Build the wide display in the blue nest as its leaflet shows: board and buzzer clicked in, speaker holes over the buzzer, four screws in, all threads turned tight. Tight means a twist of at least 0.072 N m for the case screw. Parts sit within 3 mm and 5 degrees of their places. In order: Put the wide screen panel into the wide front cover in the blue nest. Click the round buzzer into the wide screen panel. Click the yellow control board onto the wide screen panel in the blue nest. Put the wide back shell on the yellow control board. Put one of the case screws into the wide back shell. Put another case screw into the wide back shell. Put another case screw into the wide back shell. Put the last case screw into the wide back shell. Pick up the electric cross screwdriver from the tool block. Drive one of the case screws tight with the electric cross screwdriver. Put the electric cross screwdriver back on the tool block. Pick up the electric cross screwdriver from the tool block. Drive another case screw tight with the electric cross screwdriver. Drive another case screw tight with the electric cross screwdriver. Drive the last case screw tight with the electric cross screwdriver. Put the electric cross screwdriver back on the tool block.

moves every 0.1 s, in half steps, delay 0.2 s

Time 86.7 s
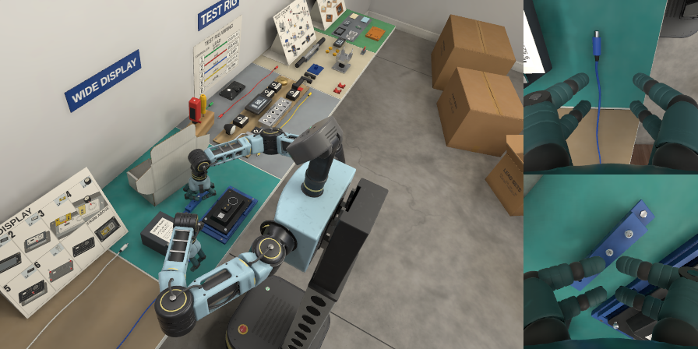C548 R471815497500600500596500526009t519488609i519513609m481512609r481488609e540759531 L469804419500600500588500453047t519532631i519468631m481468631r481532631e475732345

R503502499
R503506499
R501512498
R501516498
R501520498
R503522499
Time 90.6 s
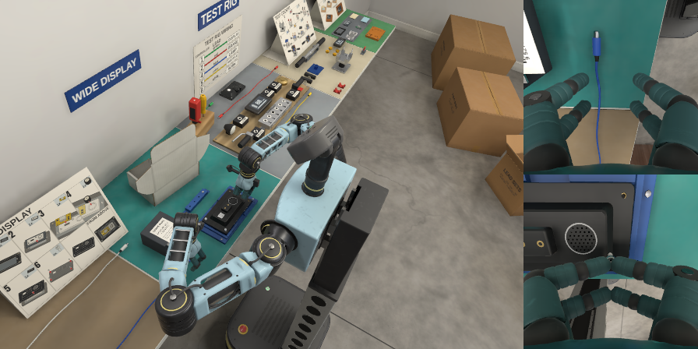C548 R518807498498600501544500590000t519492608i519508608m481507608r481494608e572756552 L469804419500600500588500453047t519532631i519468631m481468631r481532631e475732345

R517514499
hold
hold
hold
hold
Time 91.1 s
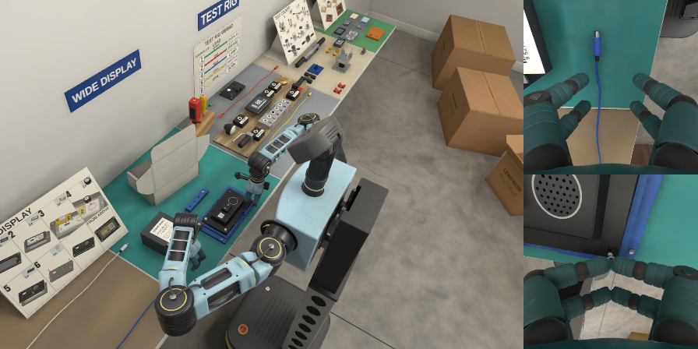C548 R526812498499600500530500595000t519492608i519508609m481507608r481494608e579756553 L469804419500600500588500453047t519532631i519468631m481468631r481532631e475732345

hold
hold
R501500498
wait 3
R500500500
R500504500
R498508499
R500512500
R500514500
R500516500
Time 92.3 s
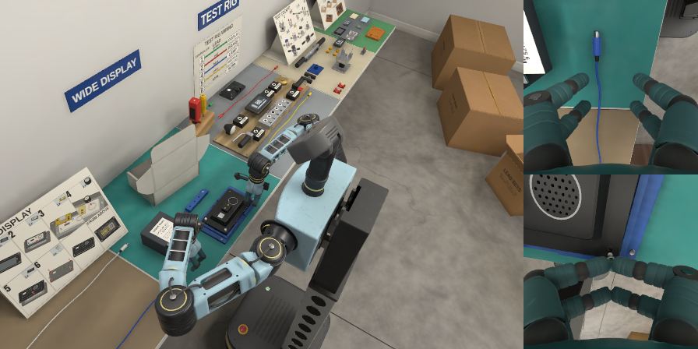C548 R526813498500600500530500595000t519492608i519508609m481507608r481494608e578756553 L469804419500600500588500453047t519532631i519468631m481468631r481532631e475732345

R501514498
R501514498
hold
R502508501
hold
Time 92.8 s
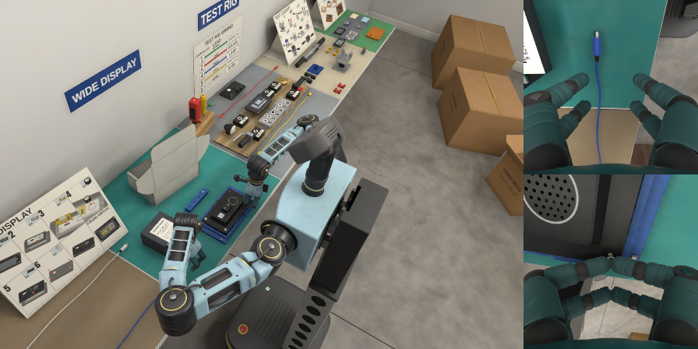C548 R525816497500600500530500595000t519492608i519508609m481507608r481494608e578758553 L469804419500600500588500453047t519532631i519468631m481468631r481532631e475732345

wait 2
Rt500501499i500498499m500499499r500501499
Rt500500501i500500501m500501500r500501500
Rt500498500i500502500m500502500r500498500
Rt500496500i500505500m500504500r500496500
Ri500504500r500496500
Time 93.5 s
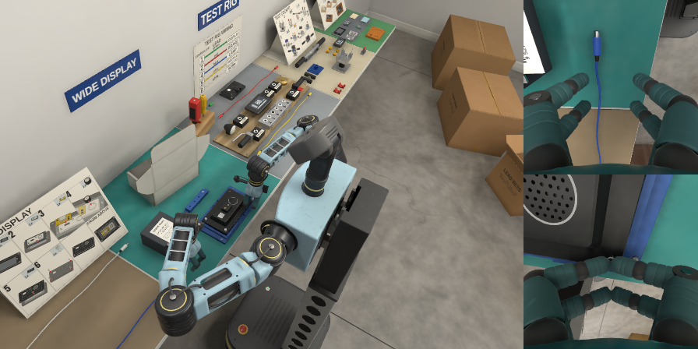C548 R525817498500600500530500595000t519492609i519508609m481508608r481493608e578758553 L469804419500600500588500453047t519532631i519468631m481468631r481532631e475732345

Rm500503500r500496500
Rt500499500
Rm500502501r500498501
hold
hold
R503494499
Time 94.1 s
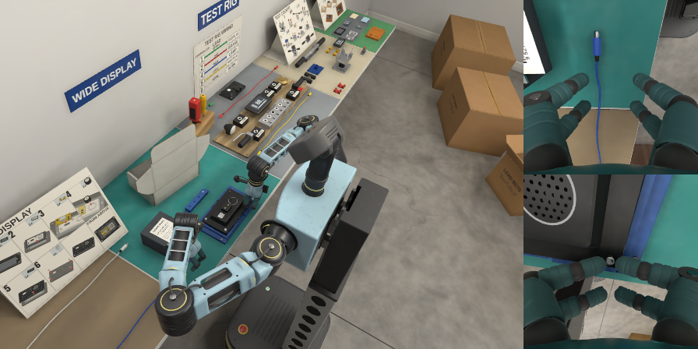C548 R525817498500600500530500595008t519488609i519512609m481512609r481488609e578758553 L469804419500600500588500453047t519532631i519468631m481468631r481532631e475732345

R503486499
R497474501500498500500
R487462506500494500500
R465456516500486500500
R439456524500476500500
R407464532500468500500
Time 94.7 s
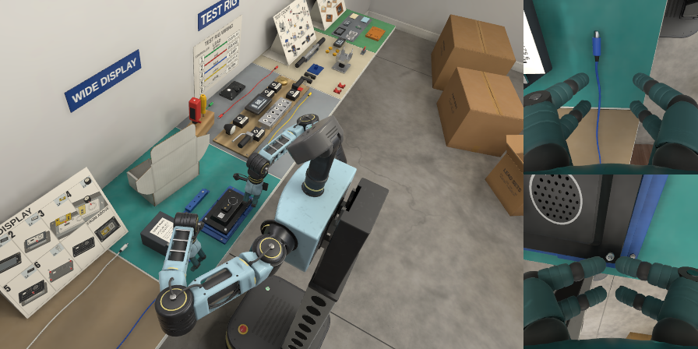C548 R524813498500600500528500596008t519488609i519512609m481513609r481488609e578757553 L469804419500600500588500453047t519532631i519468631m481468631r481532631e475732345

R378476537500460500500
R357490536500454500500
R347504535502450501500
R353516530501450503500
R369528525501456503500
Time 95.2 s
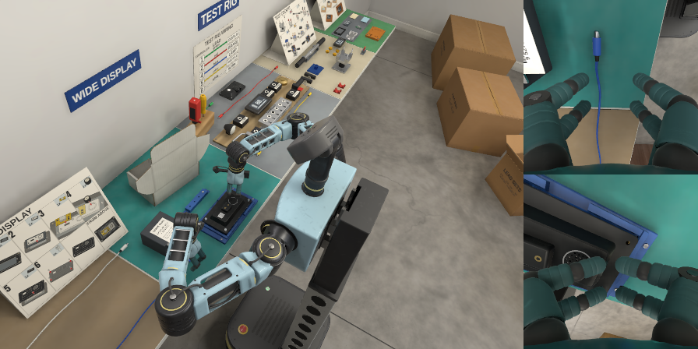C548 R502808505501600500503500600008t519488609i519512609m481513609r481488609e566754551 L469804419500600500588500453047t519532631i519468631m481468631r481532631e475732345

R396534520501464504500
R428534514501472504500
R459528509501482504500
R481518506
hold
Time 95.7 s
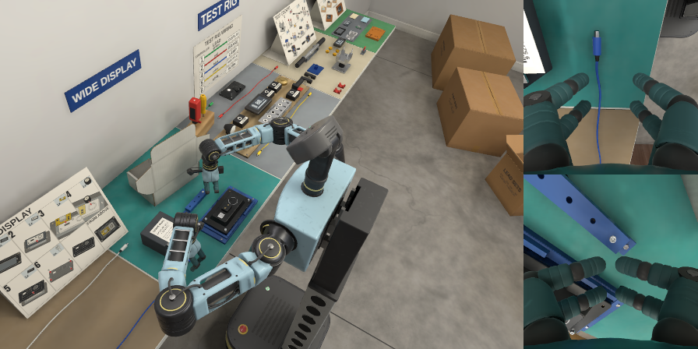C548 R479813509501600500476501597008t519488609i519512609m481513609r481488609e549754542 L469804419500600500588500453047t519532631i519468631m481468631r481532631e475732345

hold
R502500501
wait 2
R503502499
R501506498
R501512498
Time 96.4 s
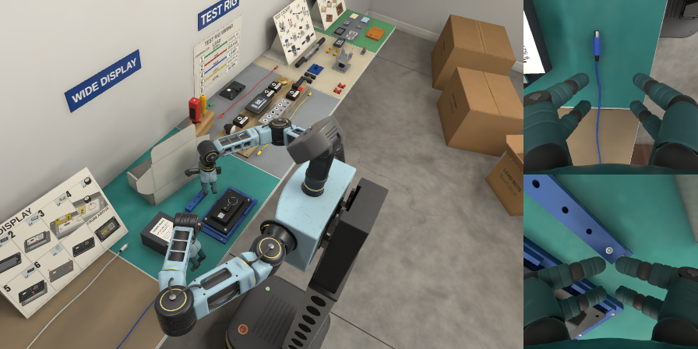C548 R477815510500600500474500597008t519488609i519512609m481513609r481488609e548755541 L469804419500600500588500453047t519532631i519468631m481468631r481532631e475732345

R501516498502500501500
R501520498
R501522498
R503520499
R503516499
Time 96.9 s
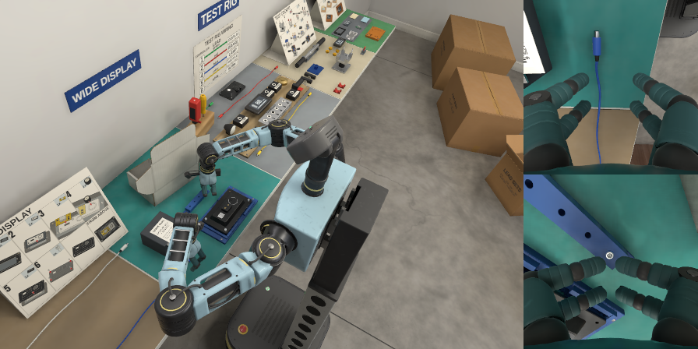C548 R477818509500600501474499597008t519488609i519512609m481513609r481488609e547756540 L469804419500600500588500453047t519532631i519468631m481468631r481532631e475732345

R502512501
R502508501
hold
hold
Rt500504500i500496500m500495500r500505500
